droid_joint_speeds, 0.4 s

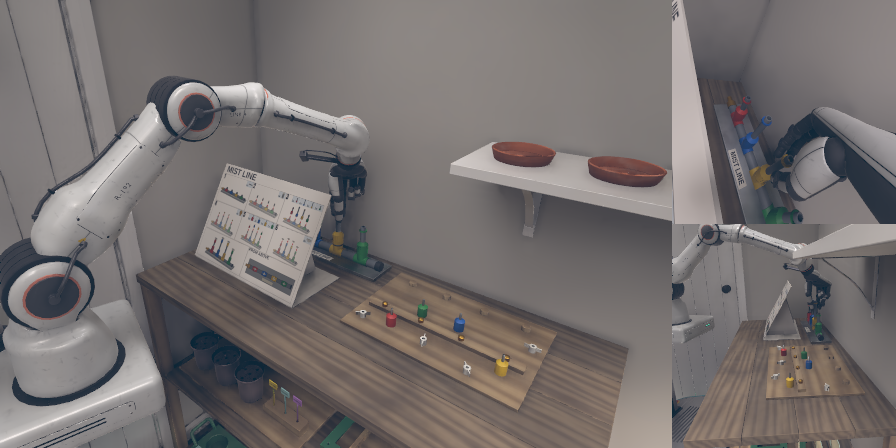R joints -7 41 69 21 58 -83, 775 205 154, 0 0 -100, 56 83 0, 22, tips 21 44 177, 33 88 178, 9 88 178, -14 57 93, -31 55 84. Torso joints 488. Base. Camera 110 -727 639, 52 74 -41, 82 -57 2

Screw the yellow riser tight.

[-0.01, -0.03, 0.04, 0.01, -0.07, 0.08, 0.91, 0.000, 0.012, 0.000, 0.000, -0.008, 0.000, 0.000, -0.013, 0.001, 0.000, 0.000, 0.000, 0.000, 0.000, 0.000, 0.000, 0.000, 0.000, 0.000]
